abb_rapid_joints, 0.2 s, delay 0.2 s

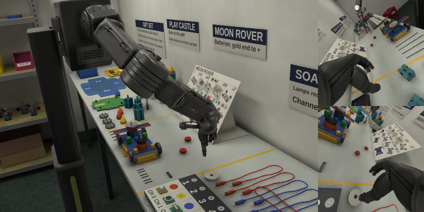R joints 4 73 -47 100 101 -28 -64, 351 -322 916, 0 -1 -100, 50 86 -1, 62, tips 13 2 105, 20 77 105, 5 76 105, -8 34 55, -18 33 50. L joints 67 77 -106 92 131 -44 -95, 388 357 981, 0 0 -100, -17 98 0, 42, tips 12 -12 105, 20 -66 105, 5 -66 105, -9 -34 55, -18 -33 50. Torso joints 924. Base. Camera -120 -1171 1451, 32 88 -35, 92 -38 -9
T_ROB_R: MoveAbsJ [4.5,72.7,-47.1,100.3,101.3,-28.4,-63.9], vmax, fine, tool0;
T_ROB_R: g_MoveTo 61.7;
T_ROB_R: Set_thumb [13.0,2.0,104.6];
T_ROB_R: Set_index [19.7,76.5,105.2];
T_ROB_R: Set_middle [5.2,76.1,105.0];
T_ROB_R: Set_ring [-8.1,33.8,55.1];
T_ROB_R: Set_little [-18.2,32.7,49.8];
T_ROB_L: MoveAbsJ [67.1,76.8,-105.6,92.4,130.9,-44.1,-94.8], vmax, fine, tool0;
T_ROB_L: g_MoveTo 41.6;
T_ROB_L: Set_thumb [12.2,-12.1,104.5];
T_ROB_L: Set_index [20.0,-66.3,105.5];
T_ROB_L: Set_middle [5.1,-66.4,105.4];
T_ROB_L: Set_ring [-8.6,-34.0,55.4];
T_ROB_L: Set_little [-18.1,-32.6,49.9];
Set_torso [924.0];
Set_base [0.0,0.0,0.0];

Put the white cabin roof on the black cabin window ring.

T_ROB_R: MoveAbsJ [4.4,60.6,-44.0,80.5,110.1,-34.5,-84.4], vmax, fine, tool0;
T_ROB_R: g_MoveTo 61.8;
T_ROB_R: Set_thumb [13.0,1.7,104.6];
T_ROB_R: Set_index [19.6,76.7,105.2];
T_ROB_R: Set_middle [5.2,76.3,105.1];
T_ROB_R: Set_ring [-8.1,33.8,55.2];
T_ROB_R: Set_little [-17.9,32.7,49.2];
T_ROB_L: g_MoveTo 41.8;
T_ROB_L: Set_thumb [12.3,-12.2,104.6];
T_ROB_L: Set_index [20.0,-66.4,105.5];
T_ROB_L: Set_middle [5.0,-66.4,105.4];
T_ROB_L: Set_ring [-8.6,-34.0,55.6];
T_ROB_L: Set_little [-17.9,-32.7,49.9];
Set_base [0.0,0.1,0.0];
